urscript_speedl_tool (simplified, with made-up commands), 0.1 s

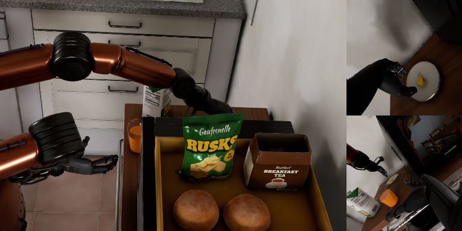R -106 1042 965, 54 10 84, 83 12 -55, 81, tips 13 -10 103, 18 89 104, 4 90 105, -11 90 102. L 236 1042 1069, 18 98 0, -98 18 -11, 41, tips 13 -12 105, 17 -65 105, 3 -66 105, -11 -66 102. Camera 2019, 6 68 73, 100 -9 0

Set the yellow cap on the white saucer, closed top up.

right: speedl(in_tool([0.000, 0.000, 0.000, 0.00, 0.00, 0.00]), a=5)
right: rq_move(0)
right: set_thumb([0.000, 0.000, 0.000])
right: set_index([0.000, 0.000, 0.000])
right: set_middle([0.000, 0.000, 0.000])
right: set_ring([0.000, 0.000, 0.000])
left: speedl(in_tool([0.002, 0.055, -0.099, 0.00, 0.00, 0.00]), a=5)
left: rq_move(127)
left: set_thumb([0.000, 0.000, 0.000])
left: set_index([0.000, 0.000, 0.000])
left: set_middle([0.000, 0.000, 0.000])
left: set_ring([0.000, 0.000, 0.000])
